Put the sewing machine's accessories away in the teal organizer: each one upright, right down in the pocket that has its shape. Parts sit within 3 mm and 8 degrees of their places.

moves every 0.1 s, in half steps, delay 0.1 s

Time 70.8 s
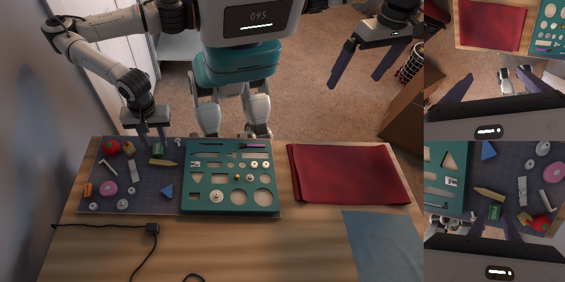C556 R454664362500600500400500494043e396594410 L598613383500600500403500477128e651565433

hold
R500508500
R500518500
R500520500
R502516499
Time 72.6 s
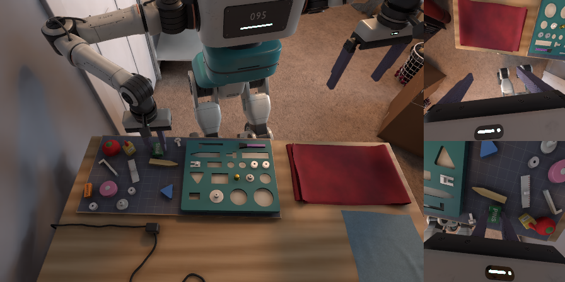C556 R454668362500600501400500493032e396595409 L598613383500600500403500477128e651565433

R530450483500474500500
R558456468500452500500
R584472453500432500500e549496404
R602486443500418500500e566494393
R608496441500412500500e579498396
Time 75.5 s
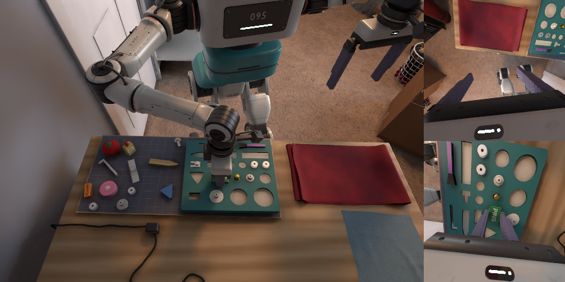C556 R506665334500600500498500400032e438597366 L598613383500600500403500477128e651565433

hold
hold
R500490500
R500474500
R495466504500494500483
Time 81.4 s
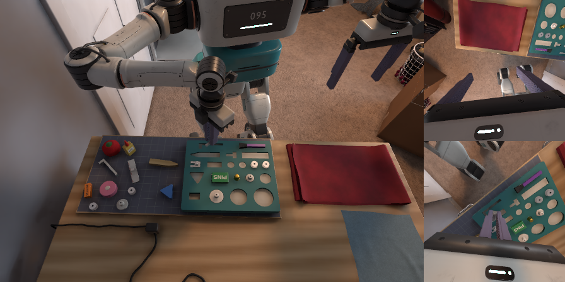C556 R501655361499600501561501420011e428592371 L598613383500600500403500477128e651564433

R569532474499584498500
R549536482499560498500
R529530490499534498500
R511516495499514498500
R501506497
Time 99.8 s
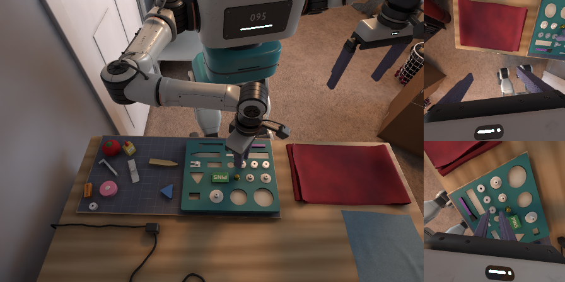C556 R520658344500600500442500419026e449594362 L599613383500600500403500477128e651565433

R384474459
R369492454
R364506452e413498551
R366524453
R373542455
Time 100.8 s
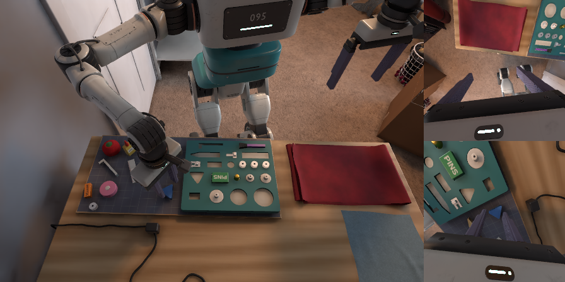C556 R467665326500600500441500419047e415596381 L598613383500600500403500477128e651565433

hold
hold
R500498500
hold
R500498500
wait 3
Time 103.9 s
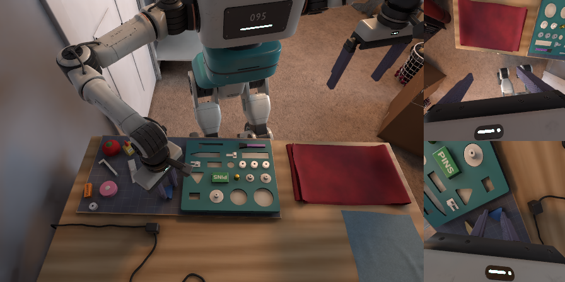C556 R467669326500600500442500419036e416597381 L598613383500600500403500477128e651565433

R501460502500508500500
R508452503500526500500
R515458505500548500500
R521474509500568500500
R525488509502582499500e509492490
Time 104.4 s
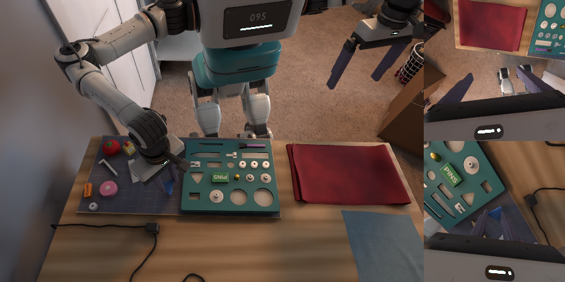C556 R469660326500600499427500432036e416595380 L598613383500600500403500477128e651565433

R526498511502588499500e511494489
R526500511500590500500e510498492
R526502511500592500500e510500494
R528500510500592500500e511498491
R528500510500590500500e511498491
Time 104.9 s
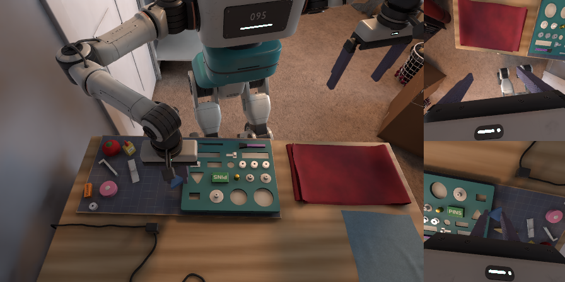C556 R476658329500600500400500508036e418594378 L598613383500600500403500477128e651565433

R526500511500590500500
R526500511502592499500
R526500511502592499500
R526500511500590500500
R526500511500588500500
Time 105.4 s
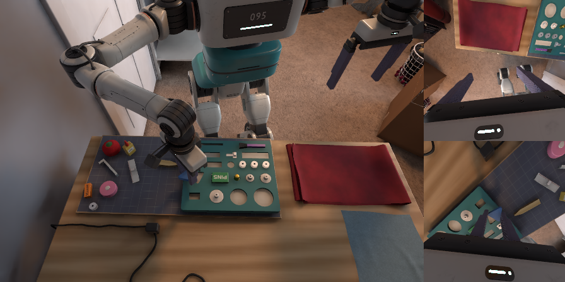C556 R483658332500600500442500581036e422594375 L598613383500600500403500477128e651565433

R523508510500576500500
R518516508500560500500
R510522503500534500500e503500497
R503522501500512500500
R500512500499504498500
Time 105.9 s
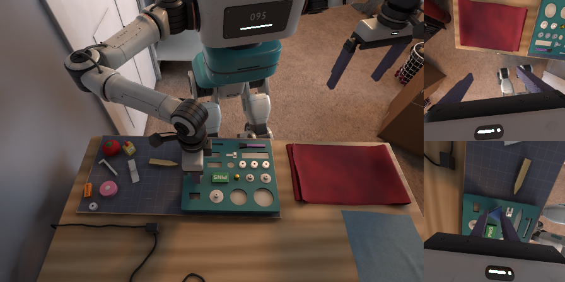C556 R488661334500600500499500600036e424595373 L598613383500600500403500477128e651565433

hold
R500500500500500500500
R500500500
hold
hold
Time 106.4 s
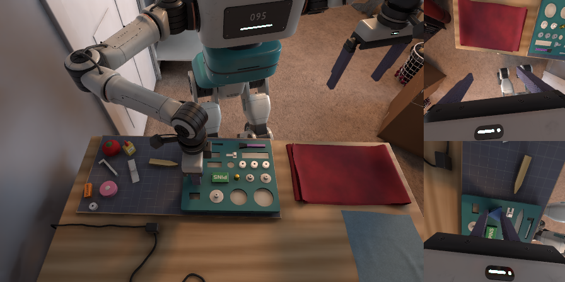C556 R488663334500600500501500600036e424595373 L598613383500600500403500477128e651565433

R501502502
R501510502
R500516500
hold
R500504500
hold
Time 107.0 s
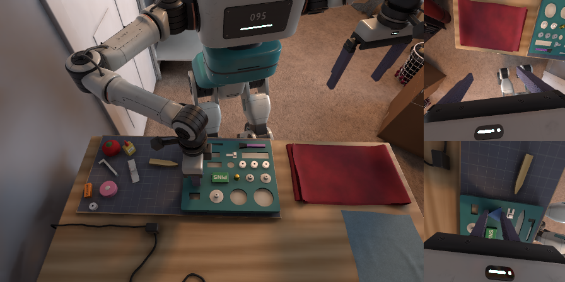C556 R488665334500600500501500600036e424596373 L598613383500600500403500477128e651565433

hold
R500502500500500500510
R500502500500500500507
hold
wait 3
R500490500
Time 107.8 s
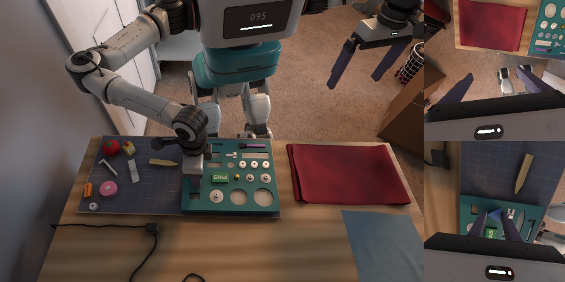C556 R488665335500600500501500600043e424596373 L598613383500600500403500477128e651565433

R500474500
R496466502500494500479
R486470502500484500500
R466480505500464500500
R439492510500438500500
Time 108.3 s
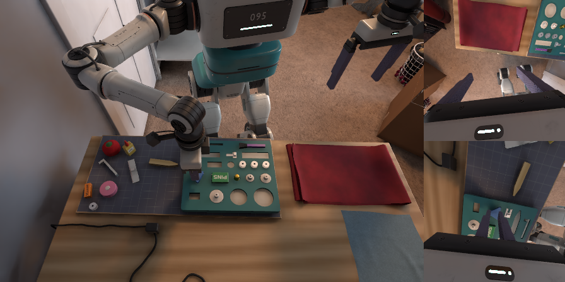C556 R486659335500600500492500600022e423594374 L599613383500600500403500477128e651565433

R423498512500416500500
R414500511500406500500
R412500512501404502500
R413500514501404502500
R413500514500402500500
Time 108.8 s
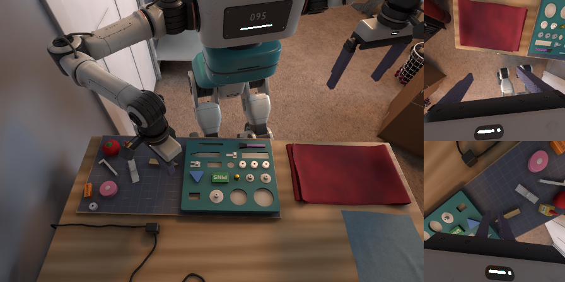C556 R464658338500600500422500562022e409594387 L598613383500600500403500477128e651565433

R412500512500402500500
R414508511500404500500
R417520513499408503500
R433526510499426503500
R457528507501452502500
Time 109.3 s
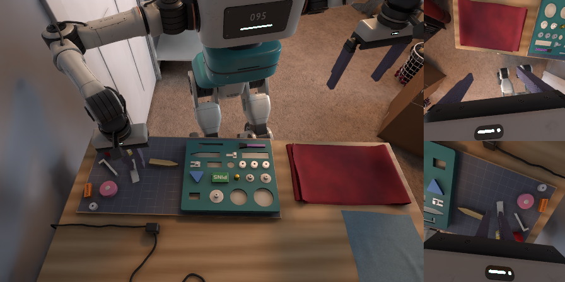C556 R441661342500600500402500479022e399595403 L598613383500600500403500477128e651565433

R479522502500474500500
R492512501
hold
hold
R503508501
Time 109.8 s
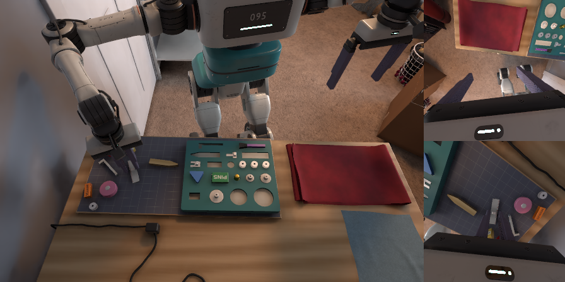C556 R436665342500600500407500463022e397595407 L599613383500600500403500477128e651565433

R503516501
R500518500
R500516500
hold
hold
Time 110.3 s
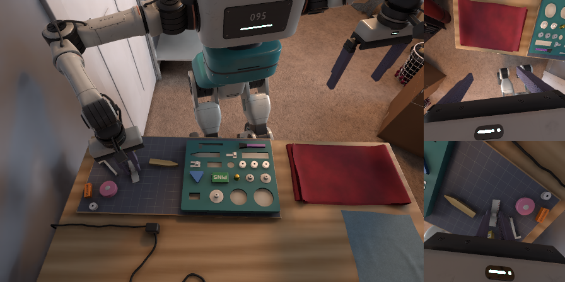C556 R437669343500600500407500463022e397596407 L598613383500600500403500477128e651565433

R500500500500500500486
hold
hold
hold
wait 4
R503478501
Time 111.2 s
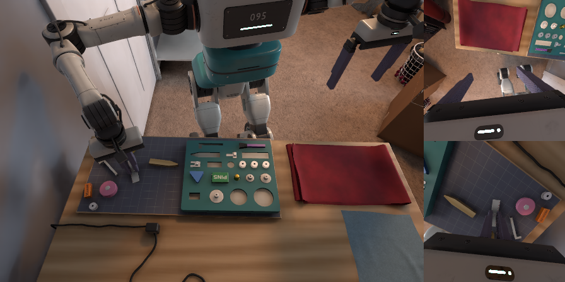C556 R437669343500600500407500463011e398596407 L598613383500600500403500477128e651565433

R509456501500498500500
R538446504500488500500e508490482
R570450508500476500500e513488464
R600466511501464502500e526492446
R621484515502458499500e537496433 Le498500501
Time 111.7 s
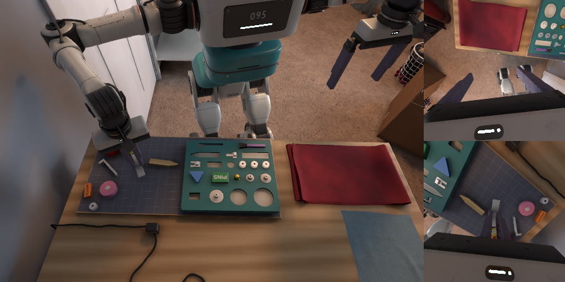C556 R445658343500600499411500454011e399594403 L598613383500600500403500477128e651565433

R630494516502456499500e549498424
R630498516500456500500e557498423
R632500517499456498500e569498420
R632500517501454497500e580500422
R630500516501454497500e588500425
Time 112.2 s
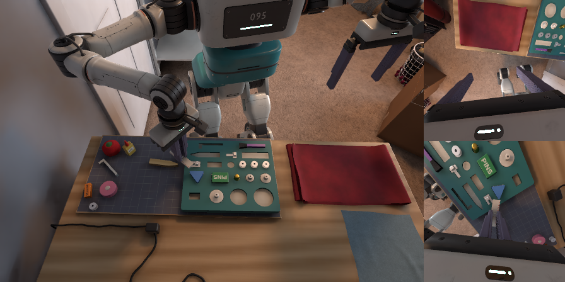C556 R480656348499600500437499422011e414593382 L598613383500600500403500477128e651564433

R630500516499456498500e597498432 Le500498500
R632500515499456498500e605496440
R630502516499456498500
R625500516499458498500
R614500514499460498500
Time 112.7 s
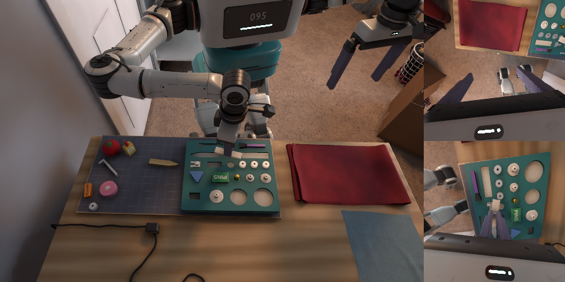C556 R516656352499600500476500403011e442592364 L599614383500600500403500477128e651565433

R582514510499472498500
R545528505499484498500
R518532501
R504528500
R499516498
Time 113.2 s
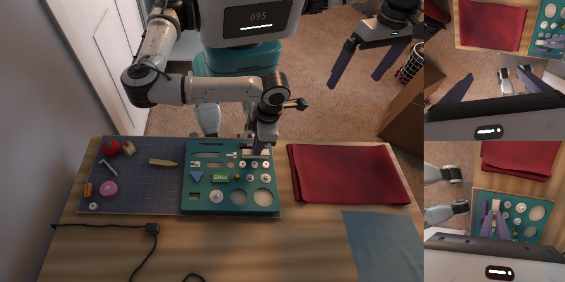C556 R535661355500600500499500400011e460595360 L598613383500600500403500477128e651565433

hold
hold
hold
R500502500
R500504500
R500508500
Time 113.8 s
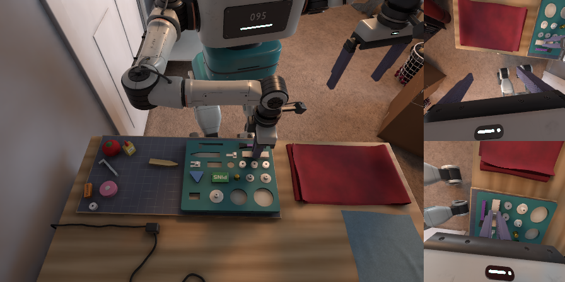C556 R535663354500600500498500400011e460596360 L598613383500600500403500477128e651565433

R500510500
R500508500
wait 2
R500502500500500500510
R500502500500500500507
hold
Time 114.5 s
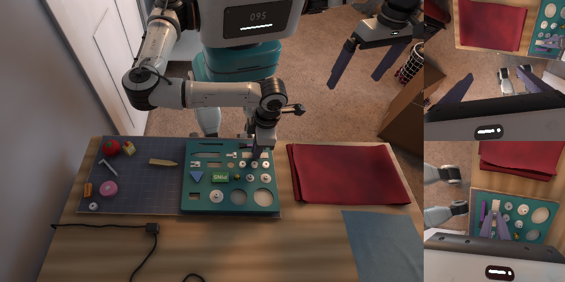C556 R535665354500600500498500400011e460597360 L598613383500600500403500477128e651565433

hold
R498488501
R496470500
R478460494500500500540
R447462487
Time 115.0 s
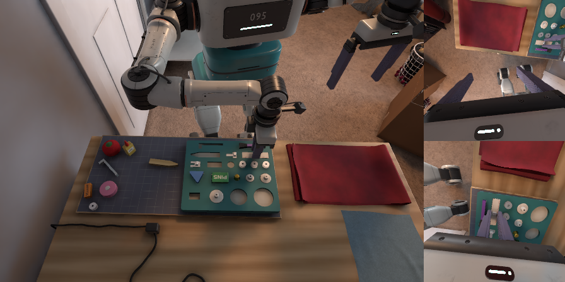C556 R535662354500600500498500400018e460595360 L598613383500600500403500477128e651565433

R413472477
R386486471
R370498469
R368502468e391498551
R368500468e402494557
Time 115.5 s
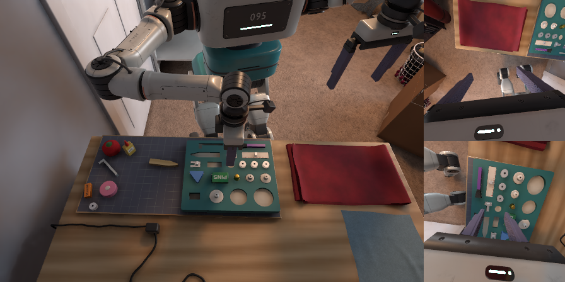C556 R510656348501600500498500400058e436593366 L598613383500600500403500477128e651565433

R368500468
R368500468
R368500468
R368500468
R370500467
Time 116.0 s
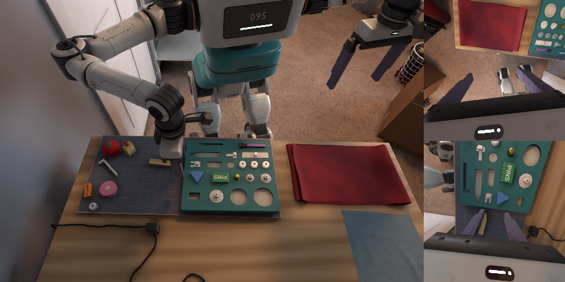C556 R473656339501600500498500400058e412593384 L598613383500600500403500477128e651565433

R369500465
R367500466
R370510469
R377524468
R401532474e490500513
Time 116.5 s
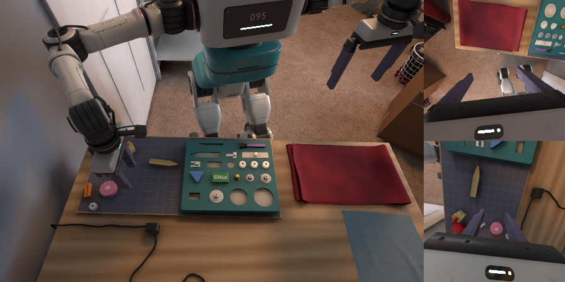C556 R437657330501600500498500400058e402594397 L598613383500600500403500477128e651565433

R437534485e495498504
R470524491
R491510495
R500502500
hold
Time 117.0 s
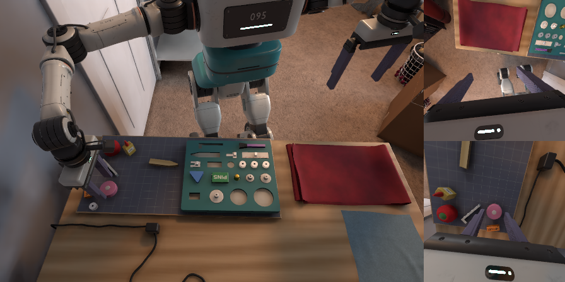C556 R421663326501600500498500400058e401595399 L598613383500600500403500477128e651565433

hold
R502510499
R502520499500498500500
R502524499
R500520500
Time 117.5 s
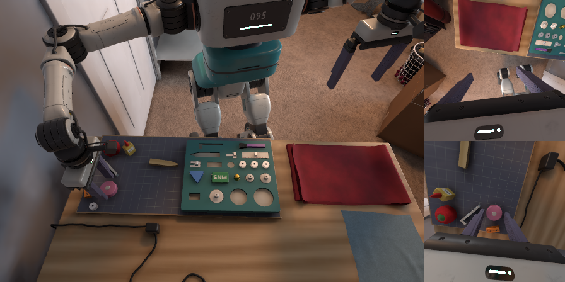C556 R421665326500600500499500400058e401595399 L598613383500600500403500477128e651565433

R500510500
hold
R500500500
R500500500500500500483
hold
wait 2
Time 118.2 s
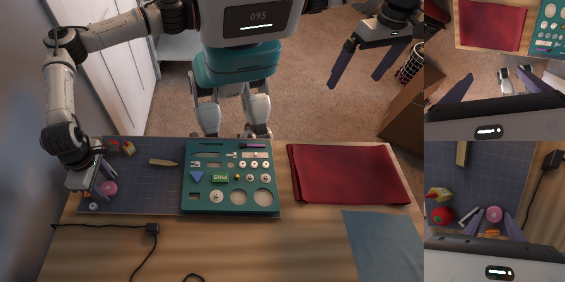C556 R421668326500600500499500400058e401595399 L598613383500600500403500477128e651564433

hold
hold
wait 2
R502478499
R508456499
R538446497
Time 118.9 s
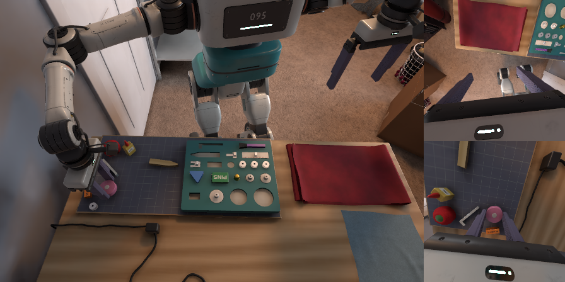C556 R421665326500600500499500400047e401595399 L598613383500600500403500477128e651565433

R571450495
R600464491
R620482492
R631494492e544494443 Le500500500
R633500491e551492440
